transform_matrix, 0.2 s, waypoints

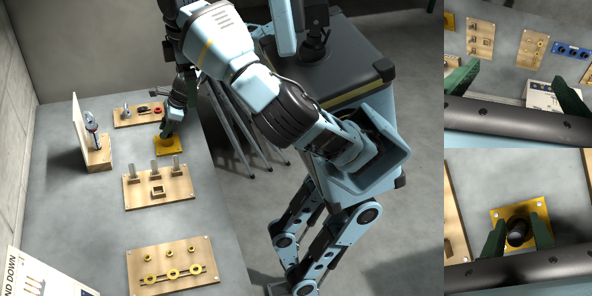R 464 -288 70, 44 -3 -90, -4 -100 1, 36. L 415 121 515, 0 -1 -100, 0 100 -1, 110. Base. Camera 522 1000 1109, -15 -73 -66, -97 22 -3
right matrix: 0.897 -0.043 0.440 0.464 -0.032 -0.999 -0.032 -0.288 0.441 0.015 -0.898 0.070; gripper: 0.036
left matrix: -1.000 0.003 0.000 0.415 0.003 1.000 -0.006 0.121 0.000 -0.006 -1.000 0.515; gripper: 0.110
base: 0.000 0.000 0.000

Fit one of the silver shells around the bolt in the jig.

right matrix: 0.897 -0.043 0.441 0.464 -0.032 -0.999 -0.033 -0.288 0.442 0.016 -0.897 0.090
